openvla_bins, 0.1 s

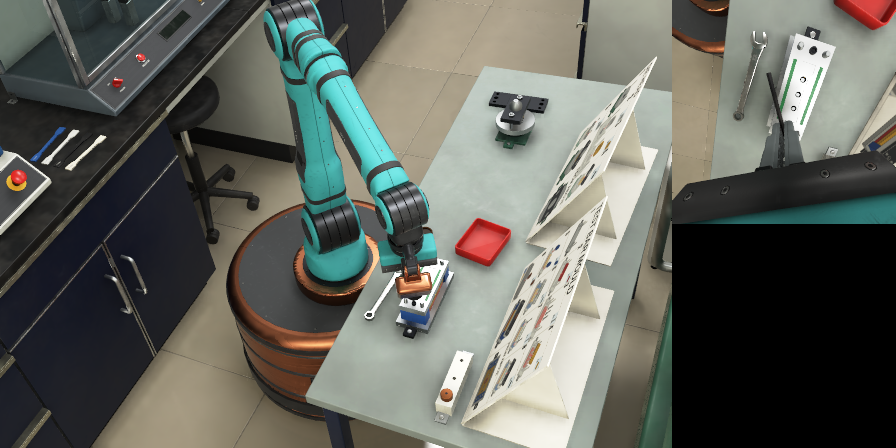R 155 122 1676, 14 67 73, 99 -16 -5, 4. Camera 1370, -13 -71 -69

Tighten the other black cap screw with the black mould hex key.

128 129 129 128 128 128 1
